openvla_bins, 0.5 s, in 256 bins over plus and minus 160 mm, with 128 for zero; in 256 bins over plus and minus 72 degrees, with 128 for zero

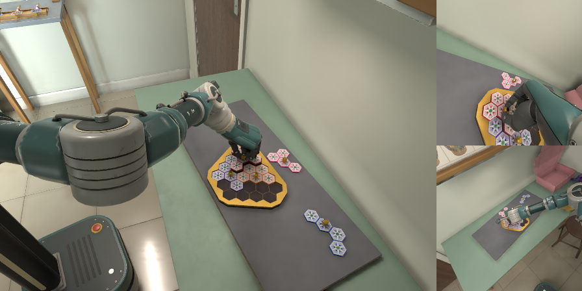R 74 23 790, 1 68 73, 100 -1 -1, 4, tips 15 31 124, 16 57 126, 7 44 71, -10 40 63, -22 39 57. Camera 636, 0 -69 -72

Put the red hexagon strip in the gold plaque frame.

128 133 133 128 128 128 0 129 127 129 128 128 128 128 128 128 128 128 128 128 128 128
